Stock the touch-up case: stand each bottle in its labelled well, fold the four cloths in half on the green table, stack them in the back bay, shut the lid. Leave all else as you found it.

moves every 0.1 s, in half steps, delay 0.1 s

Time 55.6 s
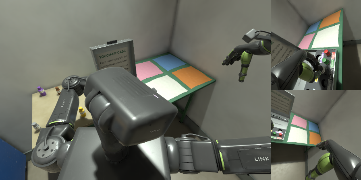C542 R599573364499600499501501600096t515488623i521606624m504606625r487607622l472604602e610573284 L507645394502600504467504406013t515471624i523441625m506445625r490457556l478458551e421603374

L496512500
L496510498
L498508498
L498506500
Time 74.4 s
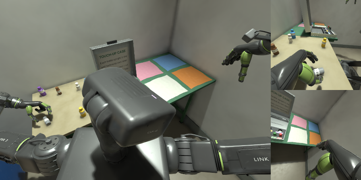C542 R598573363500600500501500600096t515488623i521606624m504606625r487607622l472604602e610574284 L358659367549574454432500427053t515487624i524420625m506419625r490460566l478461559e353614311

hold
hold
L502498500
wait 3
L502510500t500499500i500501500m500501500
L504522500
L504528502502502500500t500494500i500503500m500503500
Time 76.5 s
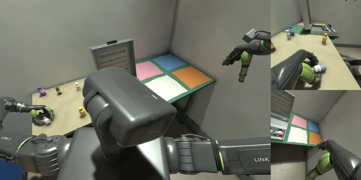C542 R599573363499600500501500600096t515488623i521606624m504606625r487607622l472604602e610574284 L360668367549575455431502427037t515479624i524428625m507426625r490460566l478461559e354616313

Lt500496500i500505500m499505500
Lt500496500i500505500m499506500
Lt500496500i500505500
Lt500496500i500505500m499506500
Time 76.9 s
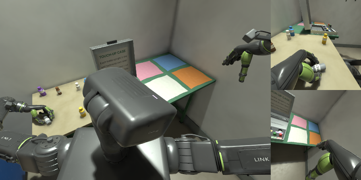C542 R599573363499600500501500600096t515488623i521606624m504606625r487607622l472604602e610574284 L360668368549575455431502427029t515475625i524434625m507427626r490460566l478461559e354616313

Lt500495500i500505500m499506500
Lt499500500i500500499
Li500499500m499506500
Lm499506499
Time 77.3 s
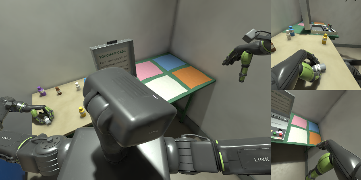C542 R599573363499600500501500600096t515488623i521606624m504606625r487607622l472604602e610574284 L360668368549575455431502427025t515473625i524436625m507430626r490460566l478461559e354616313

Lm499507499
hold
Lm499506500
hold
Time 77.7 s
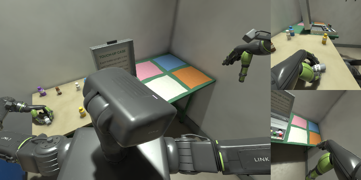C542 R599573363499600500501500600096t515488623i521606624m504606625r487607622l472604602e610574284 L360668367549575455431502427024t515474625i524435626m507434625r490460566l478461559e354616313

Lm499505500
Lt500498499i500502499m499501499
Lt501492499i499505499m499504499
Lt501487497i499507498m499506498r500500497l501500498
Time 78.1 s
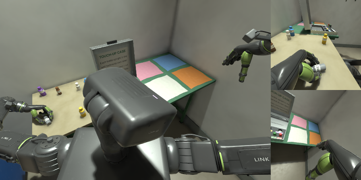C542 R599573363499600500501500600096t515488623i521606624m504606625r487607622l472604602e610574284 L360668368549575455431502427023t515473624i524436625m507435625r490460566l478461559e354616313

Lt501485496i499508498m499509497
Lr500500497l501499497
Lr500500497l501499497
Li498508498m499508498
Lr500500497l500500498
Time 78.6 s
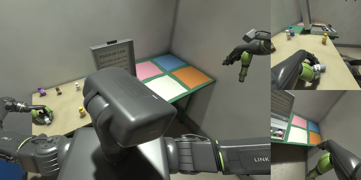C542 R599573363499600500501500600096t515488623i521606624m504606625r487607622l472604602e610574284 L360668367549575455431502427020t515471624i524436625m507435625r490460562l479460556e354616313

Lr500499497l500500498
hold
L498504498r500499497l500499498
L498496498
L498486498
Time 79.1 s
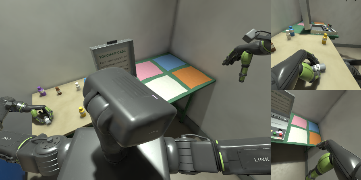C542 R599573363499600500501500600096t515488623i521606624m504606625r487607622l472604602e610574284 L360668367549575455431501427020t515471624i524436626m507435625r490459558l479460553e354616313

L500476498t501489497i499507498r500499499l500499499
L500470500t501491498i500506498m500505498r500499499l500499499
L502470502
L502472504t501490498r500499499
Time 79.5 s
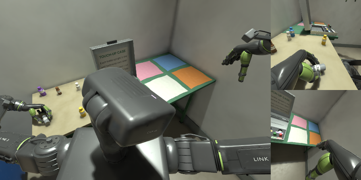C542 R598573363500600500501500600096t515488623i521606624m504606625r487607622l472604602e610574284 L359664367549575455431501427020t515472624i524437625m506436625r490458557l478459552e353615311

L502476506500500502500i499504498
L503480508502500504500
L504486506507498510500
L506490504511496517500
